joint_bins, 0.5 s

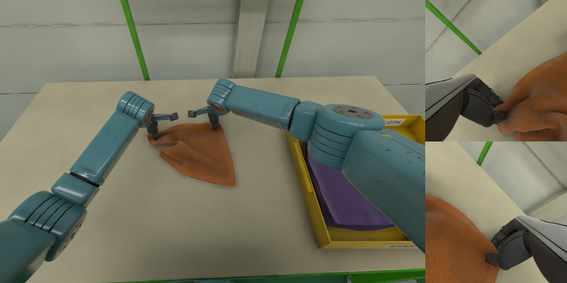R joints 74 6 -86 51 43 -56 58, 641 -54 16, -7 0 -100, 100 1 -7, 12, tips 15 32 125, 21 61 125, 4 55 126. L joints 46 9 -34 72 4 -78 45, 614 155 16, -6 -2 -100, -96 -26 6, 5, tips 15 -33 125, 22 -52 126, 4 -55 126. Torso joints 306. Base. Head -5 52. Camera 143 -6 555, 62 -5 -79, -8 -100 0

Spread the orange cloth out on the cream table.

128 127 130 126 135 124 121 0 128 133 128 128 122 128 128 123 128 129 128 130 128 133 122 125 0 129 120 125 127 132 126 129 131 127 128 128 128 128 128 128
